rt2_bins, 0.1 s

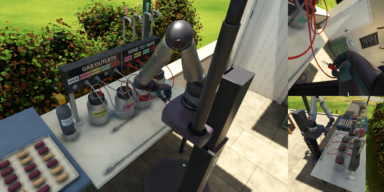R 221 26 277, -40 -23 -89, 8 -97 22, 10, tips 14 35 124, 23 61 125, 6 58 124, -10 42 56, -22 41 51. Base. Camera -287 766 993, 53 -57 -62, -70 -71 5

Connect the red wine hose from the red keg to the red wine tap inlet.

0 131 111 137 127 124 123 254 128 128 128 128 128 128 128 128 128 128 128 128 128 128 128 128 128 128
